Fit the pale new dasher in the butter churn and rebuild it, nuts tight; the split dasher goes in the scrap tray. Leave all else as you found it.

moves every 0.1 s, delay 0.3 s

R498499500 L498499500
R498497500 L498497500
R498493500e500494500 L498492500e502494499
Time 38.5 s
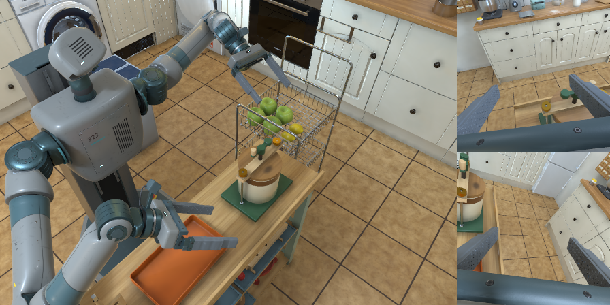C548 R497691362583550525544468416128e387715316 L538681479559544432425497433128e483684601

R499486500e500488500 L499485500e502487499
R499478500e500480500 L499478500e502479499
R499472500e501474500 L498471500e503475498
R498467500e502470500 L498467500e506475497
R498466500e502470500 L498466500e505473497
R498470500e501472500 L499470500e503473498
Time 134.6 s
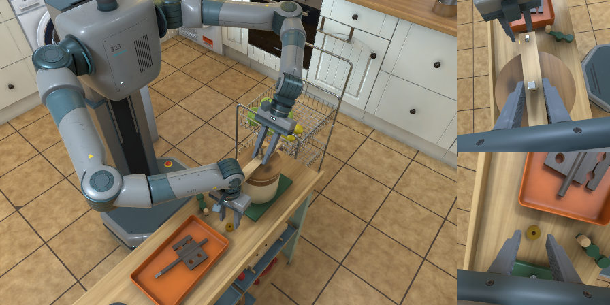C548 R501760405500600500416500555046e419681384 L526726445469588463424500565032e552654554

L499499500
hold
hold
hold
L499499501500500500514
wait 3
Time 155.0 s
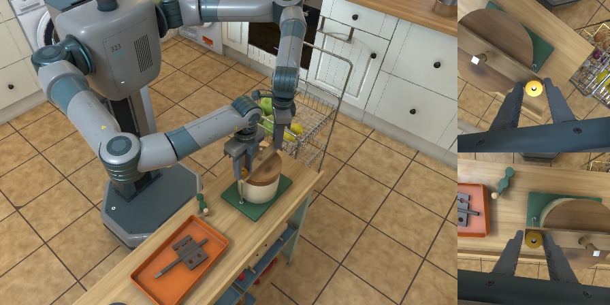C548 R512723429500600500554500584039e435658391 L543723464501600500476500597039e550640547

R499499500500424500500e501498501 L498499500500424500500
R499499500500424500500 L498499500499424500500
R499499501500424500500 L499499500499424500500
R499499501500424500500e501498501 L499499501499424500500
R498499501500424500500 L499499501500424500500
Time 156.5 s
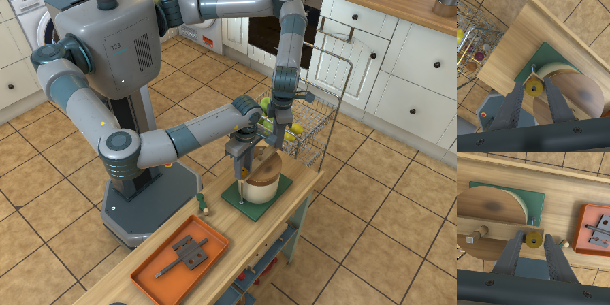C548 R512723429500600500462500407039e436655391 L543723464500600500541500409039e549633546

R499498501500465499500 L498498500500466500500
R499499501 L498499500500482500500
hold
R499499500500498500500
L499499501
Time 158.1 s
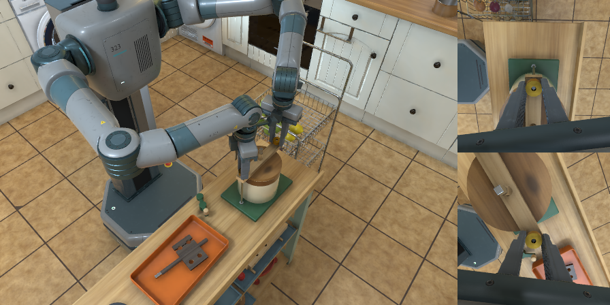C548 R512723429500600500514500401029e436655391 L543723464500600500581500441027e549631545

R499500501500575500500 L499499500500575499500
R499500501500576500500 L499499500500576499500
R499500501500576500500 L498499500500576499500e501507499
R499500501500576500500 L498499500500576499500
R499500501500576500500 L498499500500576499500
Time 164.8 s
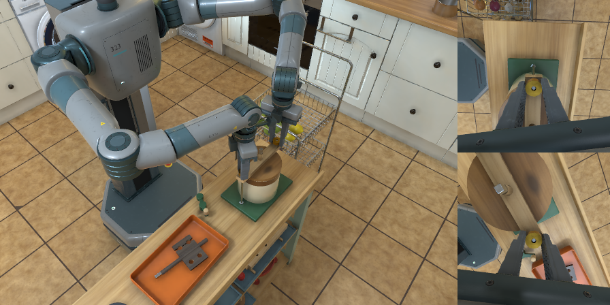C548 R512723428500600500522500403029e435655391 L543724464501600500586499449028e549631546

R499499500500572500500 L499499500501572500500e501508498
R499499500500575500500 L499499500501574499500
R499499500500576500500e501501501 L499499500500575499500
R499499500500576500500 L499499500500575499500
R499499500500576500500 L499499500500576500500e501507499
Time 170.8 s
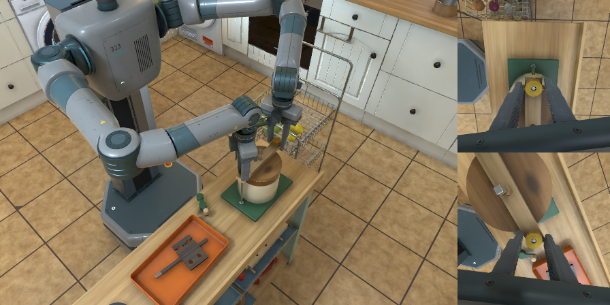C548 R512724428500600500523500403039e435654391 L543724464501600499586499449039e549633546

hold
hold
hold
L499499501
hold
R499499500500511500500 L499499501500511500500e499499495
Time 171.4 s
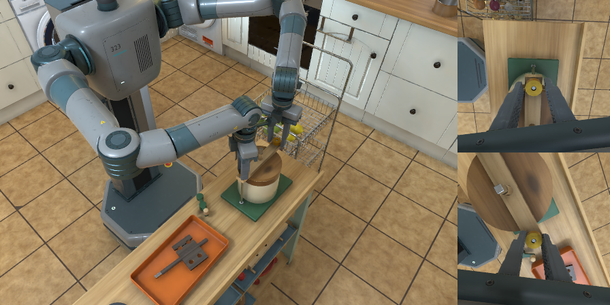C548 R512724428500600500523500403028e435654391 L543724464501600499586499449028e549632546

R499499500500533500500 L499499501501533500500
R499499500500555500500 L499499501501555500500
R499499500500569500500 L499499501501569499500
R499499500500574500500e501503501 L499499501500573499500
R499499500500575500500 L499499500500575499500
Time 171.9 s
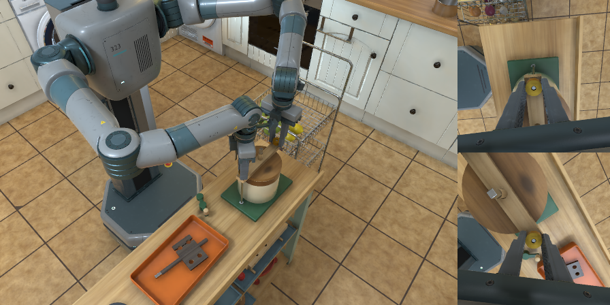C548 R512724429500600500494500400028e436655391 L543724464500600500568500427028e549632546

R499499500500576500500 L499499500500575500500e501508499
R499499500500576500500 L499499500500575500500
R499499500500576500500 L499499500501575500500
R499499500500576500500e501502501 L499499500500575499500
R499499500500576500500 L499499500500575499500
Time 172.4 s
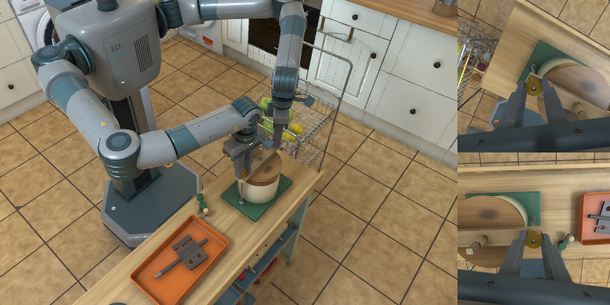C548 R512724429500600500406500466028e435656391 L543724464500600500460500408028e550636547

R499499500499576500500 L499499500500575499500e500504497
R499499500499575500500 L499499500500576499500
R499499500500575500500 L499499500500576499500
R499499500500575500500e501502501 L499499500500575499500
R499499500500561500500 L499499500500561499500
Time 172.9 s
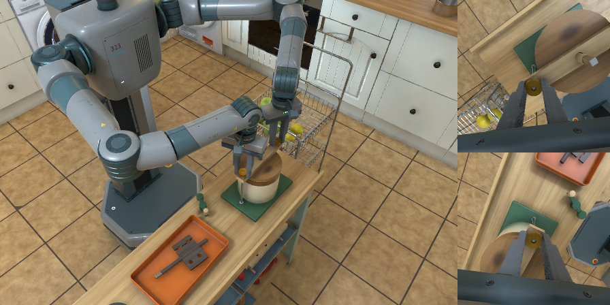C548 R512724429500600500425500566028e435657391 L543724464500600500400500490027e550638547

R499499500500542500500 L499499500500541499500
R499499500500530500500 L499499500500530499500
R499499500500530500500 L499499500500529499500
R499499500500534500500 L499499500500534499500
R499499500500537500500 L499499500500537499500e500502498
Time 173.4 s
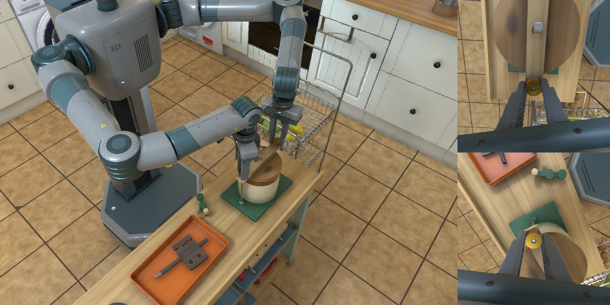C548 R512724429500600500484500599028e435657391 L543724464500600500417500555027e550640547

R499499500500538500500 L499499500500538499500
R499499500500538500500 L499499500500538499500
R498499500500530500500 L499499500500530499500
L499499500500519499500
hold
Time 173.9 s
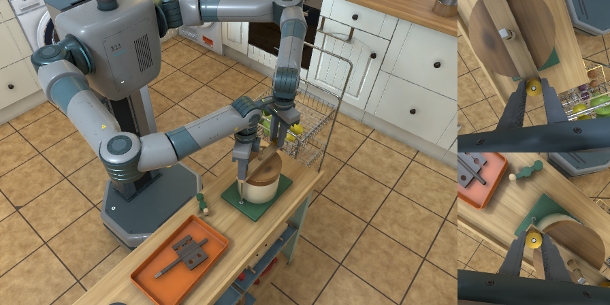C548 R512724428500600500538500592027e436658391 L543724464500600500458500591027e551641547

hold
hold
hold
R498499501500510500500
R498499501500518500500
R498499501500525500500
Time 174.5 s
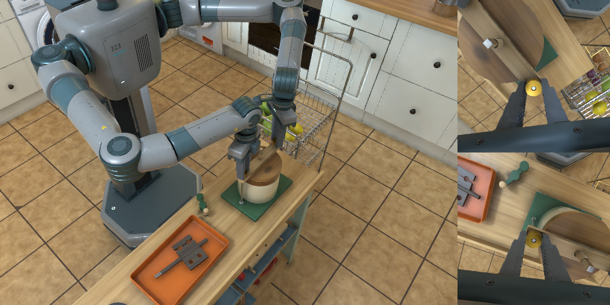C548 R512724428500600500547500588027e435659391 L543724464500600500467500594027e551641547

R498499501500526500500e501501501
R498499501500520500500
hold
hold
hold
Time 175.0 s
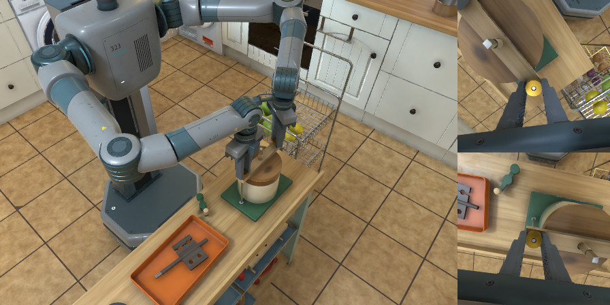C548 R512724428500600500569500572027e435659391 L543724464500600500468500595027e551641547

hold
L498499500499507500500
L498499500499512500500
L498499500499517500500
L498499500500518500500
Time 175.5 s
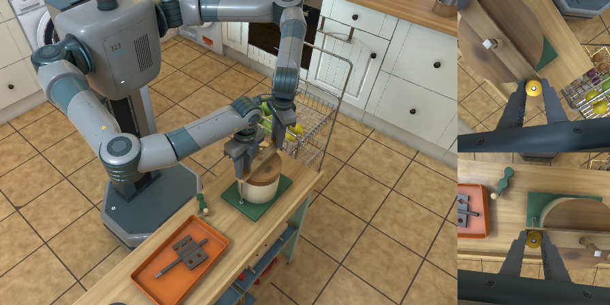C548 R512724428500600500571500570027e435659391 L543724464500600500468500595027e551641547

L499499500500514500500
R499499500500500500500 L499499500500499500500
hold
hold
hold
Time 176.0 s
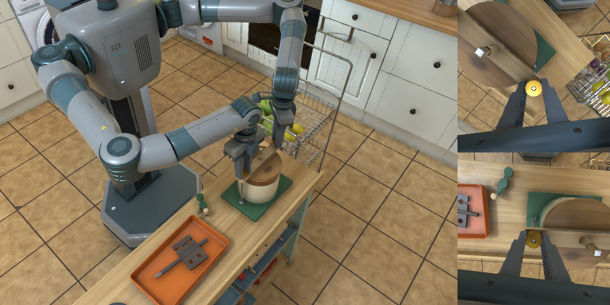C548 R512724428500600500572500570027e435659391 L543724464500600500484500599028e551641547

hold
R498499500500500500519 L498499500500498500519
hold
hold
hold
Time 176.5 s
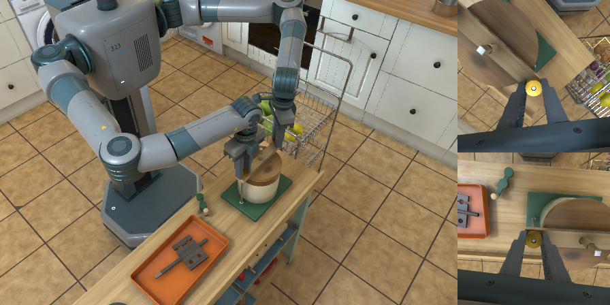C548 R512724428500600500572500570046e435659391 L543724464500600500479500598044e551641547

R499497501
R499488501
R499475500500498499500
R497461497498489498500
R494453494496477497500
R488452488494465497500
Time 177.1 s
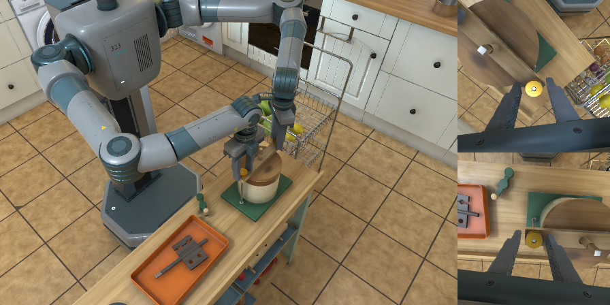C548 R512721429500600500571500570046e435657391 L543724464500600500478500598046e551641547

R484454482492457497500 L499497501500500500510
R478461475491452498500e476473484 L499487500
R473468471489450499500 L498474499499499499500
R469475467488450500500 L492461495498493498500
R467481465488450500500 L483454492497486498500
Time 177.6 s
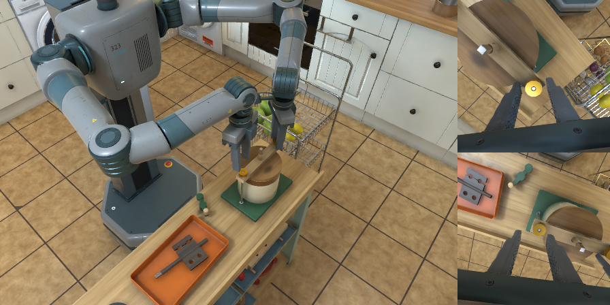C548 R509704424505600494539503592046e430646387 L543724464500600500478500598056e551641548

R465487463487450502500 L470458484495477497500
R465492462486450503500 L458467476493470497500e492476481
R465496462485451504500 L448482470491465497500e491482473
R465499462484451505500 L442494466489462498500e489487465
R465501463483452506500 L439507465488460499500
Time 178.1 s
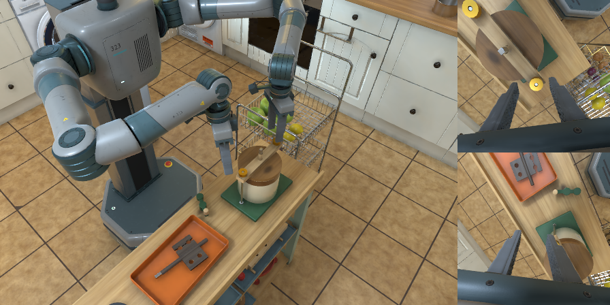C548 R497696410514598484470520593046e413641377 L537709460503600496462505592056e549632546

R465502463482452506500 L439515464487459500500
R465504463482452508500e448500487 L440522465486459501500
R465505463481452509500e446499489 L441527467485460502500
R466507463480453510500 L443533468484460503500
R466508464479454510500 L446537470483460504500
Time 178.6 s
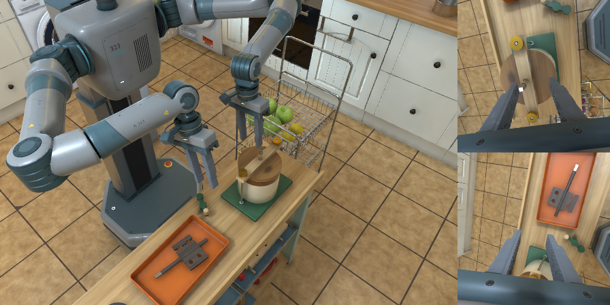C548 R482696395522594473417532546046e392641370 L514709446512598485420518557056e544629529

R467509465479455511500 L450542471483461505500
R467509466478457512500 L454547473482461506500
R469510469479461512500 L459552476481462507500
R472510471481466511500 L464556479481462508500e478565468
R476509475486475509500 L472558484481465508500
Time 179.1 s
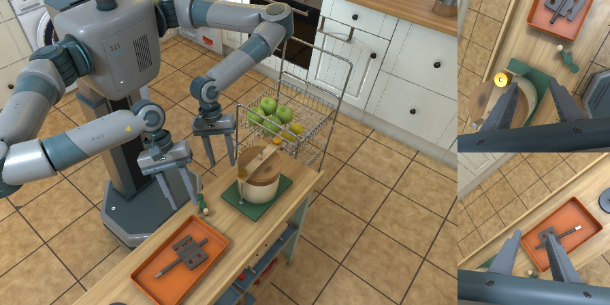C548 R469699379530588464405523476046e369642367 L492724433520594472402521501056e535642508

R479507480490483506500 L480558488483469508500
R486504487495491503500 L487550493487478506500
L493539497491486504500
R498500499 L498524499495493502500
L500512501
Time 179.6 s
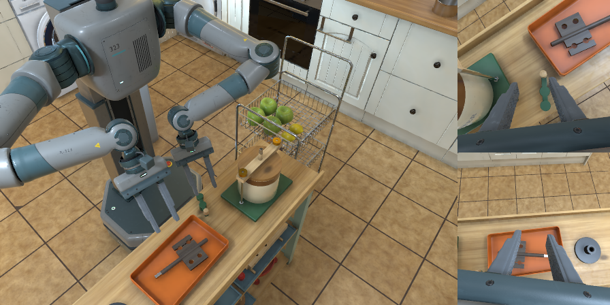C548 R458703367535584458421502438046e354644368 L479747425527588462413505451056e527669499

L500503501499499500500
hold
hold
L500499501
hold
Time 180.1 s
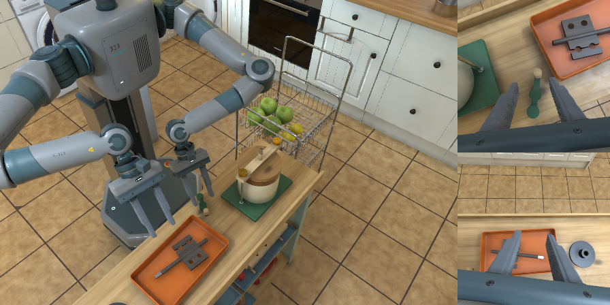C548 R457704366535584458423501436046e353645368 L478755424528587459418500443056e526676499

hold
R501499503 L502499502
hold
hold
hold
hold
